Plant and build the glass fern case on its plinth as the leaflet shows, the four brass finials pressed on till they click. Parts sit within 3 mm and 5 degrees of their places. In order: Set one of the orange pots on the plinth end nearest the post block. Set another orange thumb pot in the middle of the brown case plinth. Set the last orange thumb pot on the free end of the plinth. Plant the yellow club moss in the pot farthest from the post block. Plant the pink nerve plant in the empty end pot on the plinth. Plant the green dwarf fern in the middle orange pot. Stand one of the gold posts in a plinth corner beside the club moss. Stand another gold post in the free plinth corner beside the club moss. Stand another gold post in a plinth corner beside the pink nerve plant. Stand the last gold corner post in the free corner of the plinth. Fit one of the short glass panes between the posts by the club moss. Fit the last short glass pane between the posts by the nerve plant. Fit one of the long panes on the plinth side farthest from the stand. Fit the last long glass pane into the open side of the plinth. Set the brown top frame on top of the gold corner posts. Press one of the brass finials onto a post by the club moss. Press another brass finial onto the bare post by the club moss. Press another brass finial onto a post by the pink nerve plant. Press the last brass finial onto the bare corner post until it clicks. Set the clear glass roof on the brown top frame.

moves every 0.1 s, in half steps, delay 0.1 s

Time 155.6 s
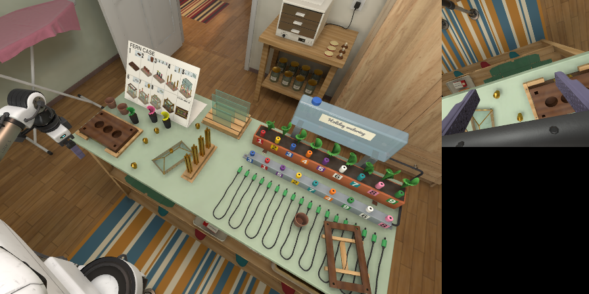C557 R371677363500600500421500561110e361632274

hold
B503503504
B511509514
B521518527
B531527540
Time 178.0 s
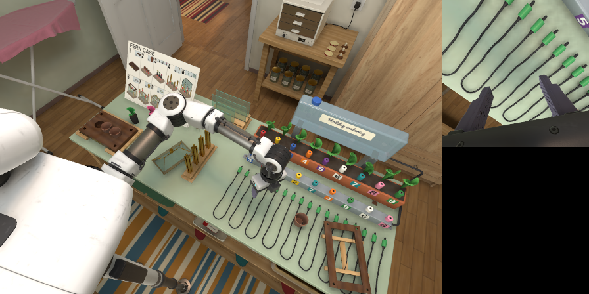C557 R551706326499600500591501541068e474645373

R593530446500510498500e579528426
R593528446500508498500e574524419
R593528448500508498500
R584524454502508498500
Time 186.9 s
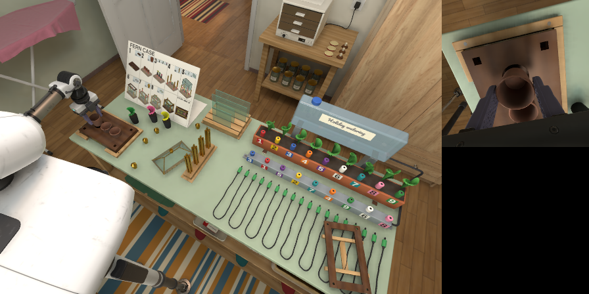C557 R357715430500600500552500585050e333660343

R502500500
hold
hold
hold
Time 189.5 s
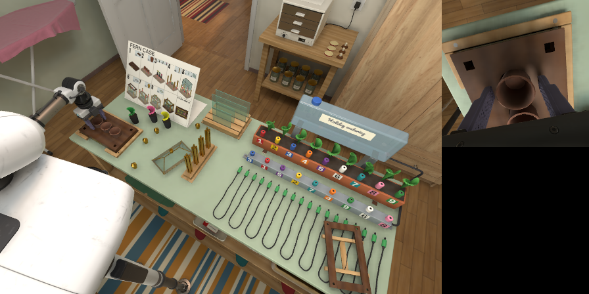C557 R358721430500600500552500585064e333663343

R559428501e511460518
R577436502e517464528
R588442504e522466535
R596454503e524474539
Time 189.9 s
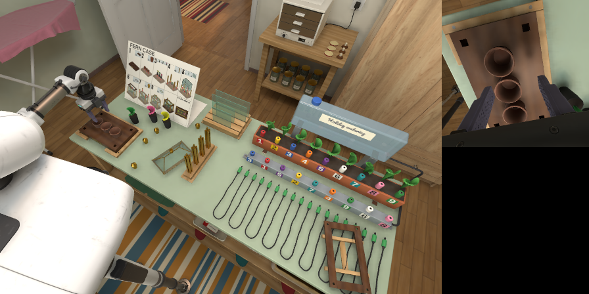C557 R371706431500600500552500585064e336655349

R600466502e527480540
R602480502e532484546
R604492503e534490547
R606498503e539498552
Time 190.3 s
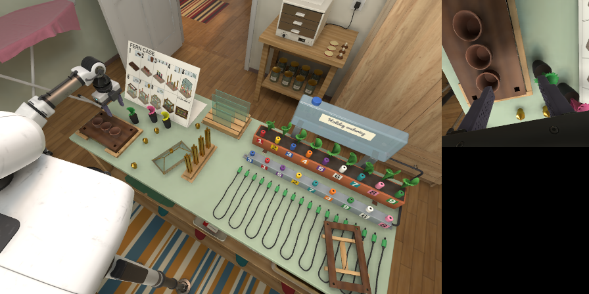C557 R392700431500600500552500585064e343651358

R606502503e543498554
R606504503e547496553
R606504503e551496553
R606502503e557496554
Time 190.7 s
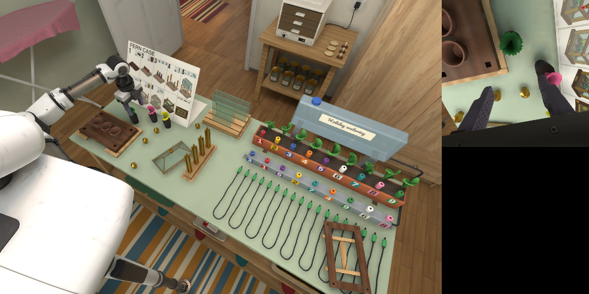C557 R415700432500600500552500585064e353650370

R604502503e561498553
R593502501e558496545
R575502500e548498535
R549502500e534498523
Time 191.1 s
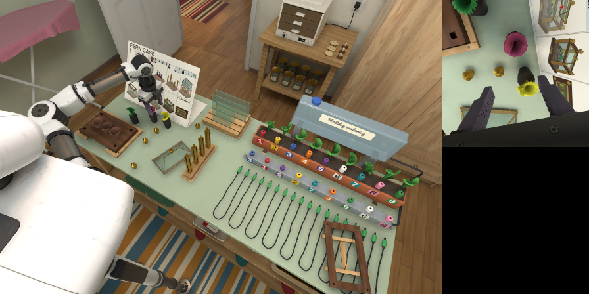C557 R437701432499600500552500585064e364650379

R522500500
hold
hold
hold
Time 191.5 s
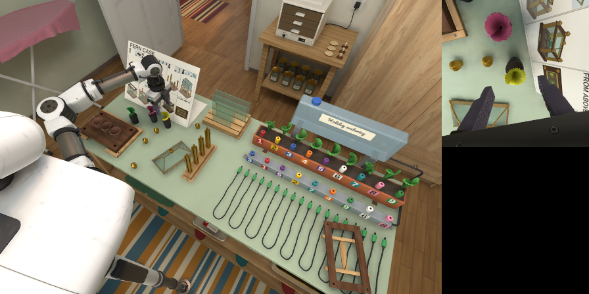C557 R440701433500600500552500585064e366649380

hold
hold
R498500500
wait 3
R500514500
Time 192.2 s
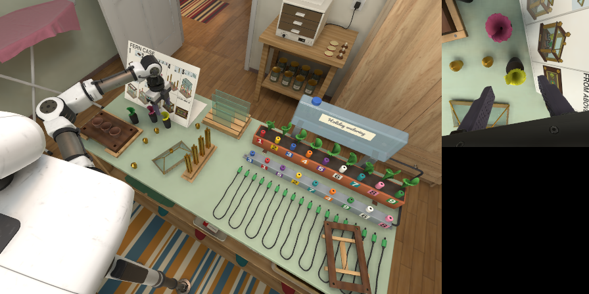C557 R440701433500600500552500585064e366650380

R500528498
R500540498
R498544500
R500546500
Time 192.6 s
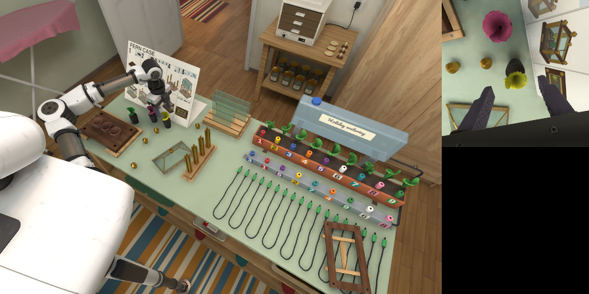C557 R440707432500600500552500585064e365654381

R500546500e498520502
R500540500e500512502
R500530500
R500516500
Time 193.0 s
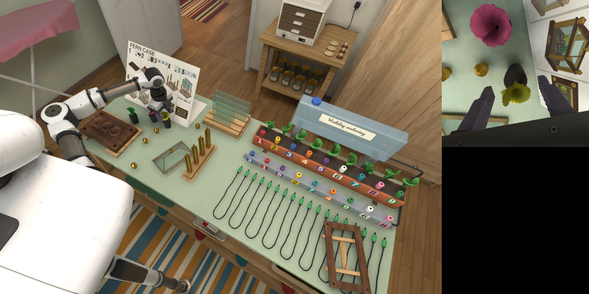C557 R440716432500600500552500585064e365657381

R500504500
hold
hold
R500500500500500500497
R500500500500500500496
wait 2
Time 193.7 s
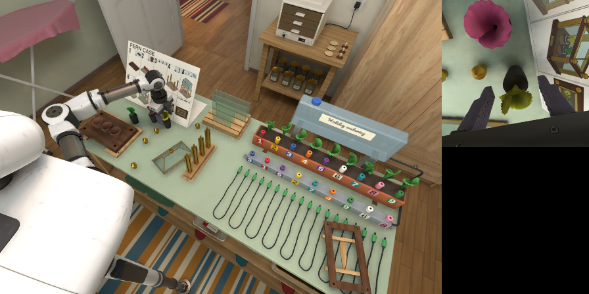C557 R440717432500600500552500585064e365658381

hold
R500500500500500500497
hold
R500500500500500500497
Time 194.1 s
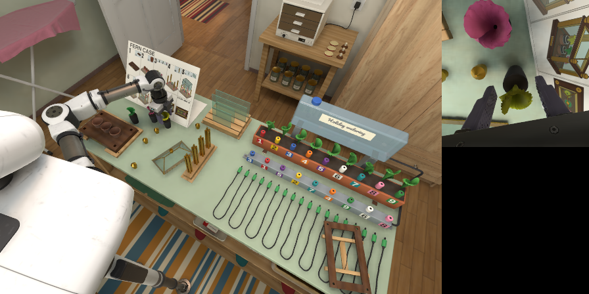C557 R440717432500600500552500585057e365658381

hold
R500498500500500500497
hold
R500500500500500500497
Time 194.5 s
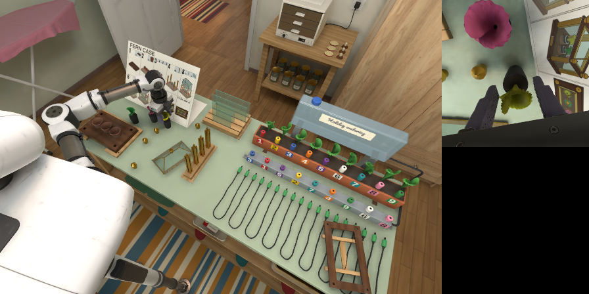C557 R440717432500600500552500585049e365658381

hold
hold
R498482500
R496450501
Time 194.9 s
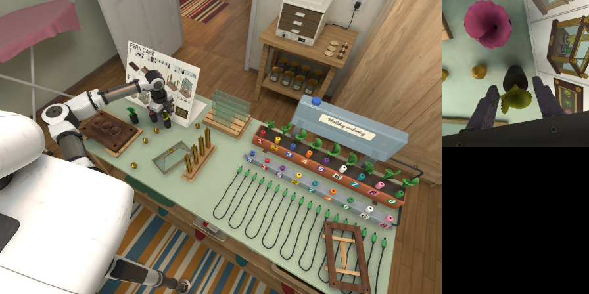C557 R440716432500600500552500585049e365657381

R490420500
R480402499e494448487
R467396499e489444482
R459396499e484448476
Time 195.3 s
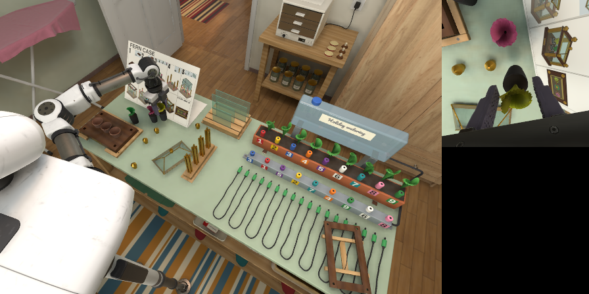C557 R435697432500600500552500585049e363648378

R441416497e473462470
R416446497e459480462
R398476498e448496454
R391496500e445506450
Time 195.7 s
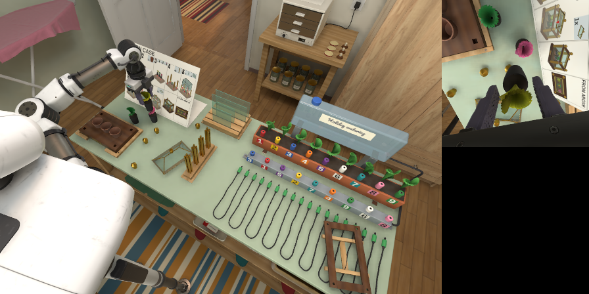C557 R419684432500600500552500585049e355643370

R388506498e447512450
R388508498e451512449
R390514498e456516450
R392522497e460520454
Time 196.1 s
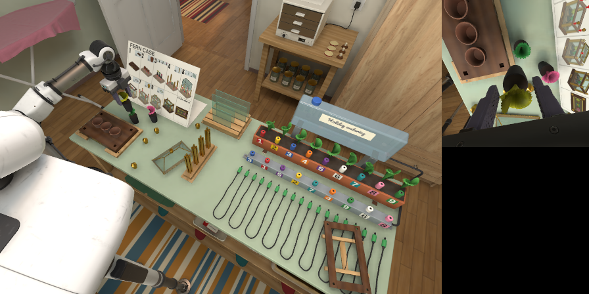C557 R395686431500600500552500585049e344646359

R394530497e462524453
R396538499e467524457
R398546498e471526460
R398548498e474530462
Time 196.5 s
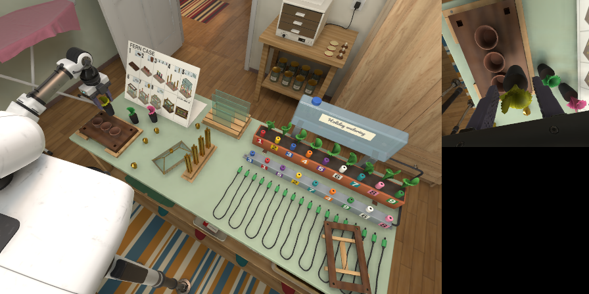C557 R373694431500600500552500585049e337651349

R409542499e478526467
R427534498e486516478
R453522499
R478510500
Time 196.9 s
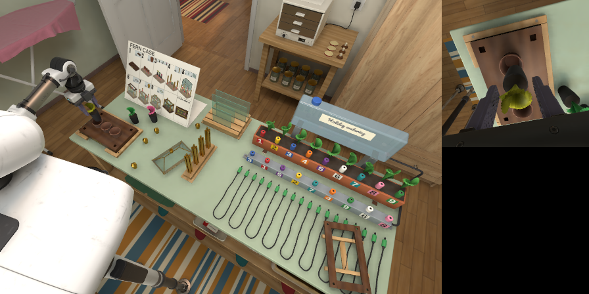C557 R357701430500600500552500585049e334655344

hold
hold
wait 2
R502504500
R502508500
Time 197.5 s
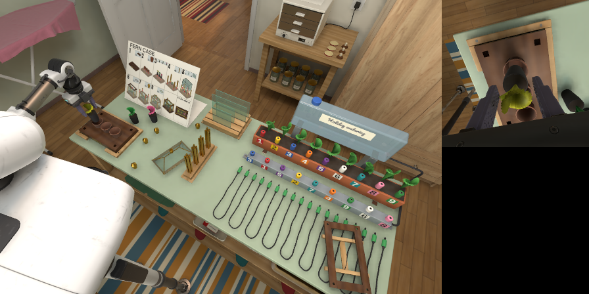C557 R357701430500600500552500585049e334656344

R500520500
R500532500
R500538500
R500538500
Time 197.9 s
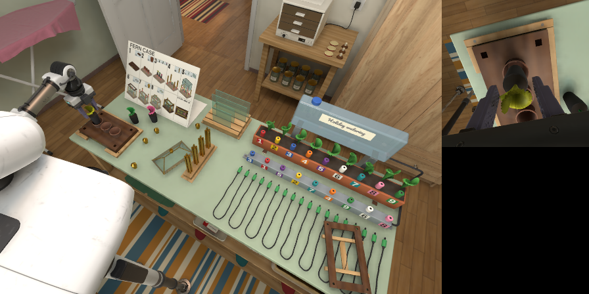C557 R357706430500600500552500585049e333659344

R500534500
R500528500e500506502
R500516500e500500502
hold
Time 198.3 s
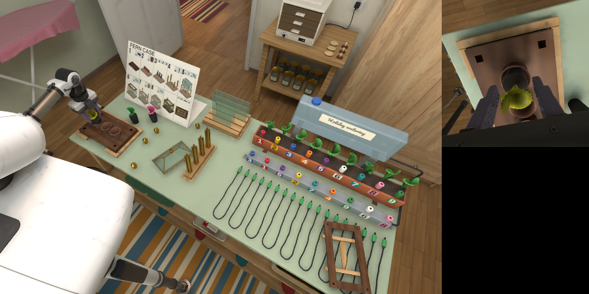C557 R357713430500600500552500585049e333661343

R500500500
hold
R500500500500500500515
hold
hold
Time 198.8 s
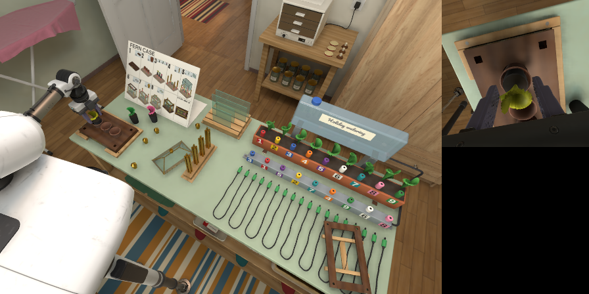C557 R357713430500600500552500585049e333662343

hold
hold
hold
R500494500
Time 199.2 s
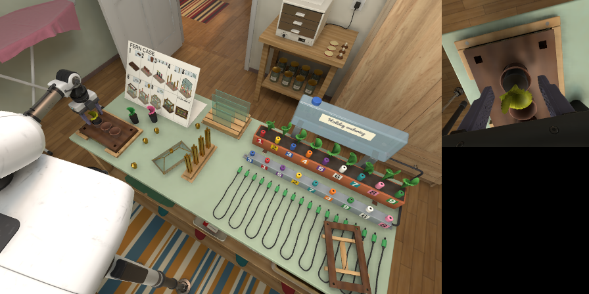C557 R357713430500600500552500585064e333662343

R502466500
R504432501
R509406503e510450511
R519400503e512446512
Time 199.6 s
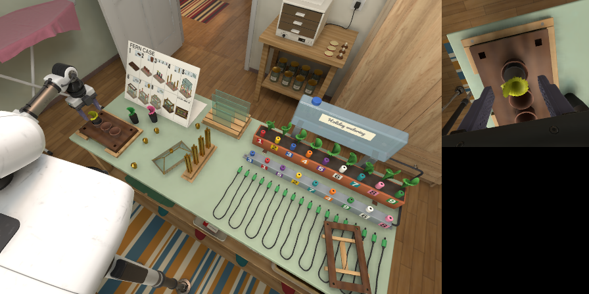C557 R358701431500600500552500585064e334655344

R548418508e518458523
R577448514e524470537
R600488518e527488544
R607512521e530498550
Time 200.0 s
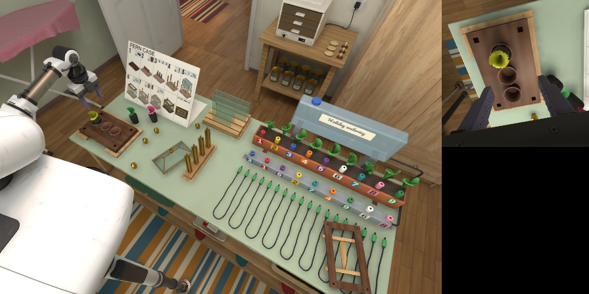C557 R375690434500600500552500585064e339649351

R608524519e533506551
R608526519e537506553
R608528519
R606526519
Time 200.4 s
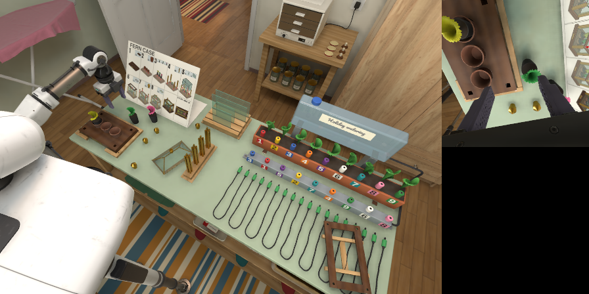C557 R398695438500600500552501585064e346650363

R606526519e552508558
R604524520e556504556
R588520516500500500500e550504547
R567516511e538504532
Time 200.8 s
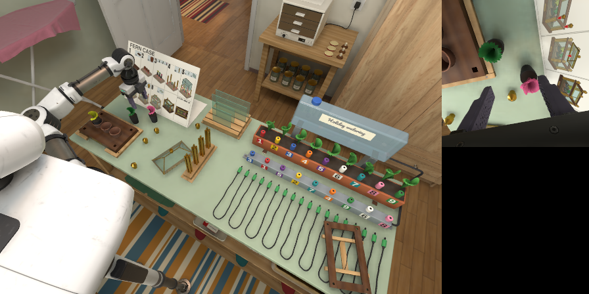C557 R418700442499600499552501585064e357652374

R535510506e519504515
hold
hold
R500498500
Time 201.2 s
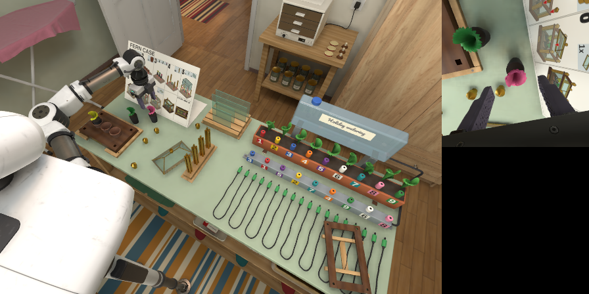C557 R421701442499600500552501585064e360652376

R502502500
R502514498
R500526498
R500538500
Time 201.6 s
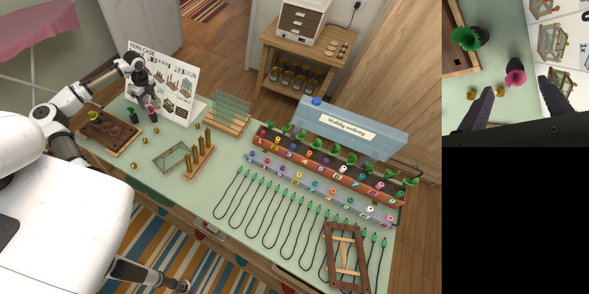C557 R421704442500600500552501585064e360654376

R500544500
R500546498
R500546500e498518500
R500538500
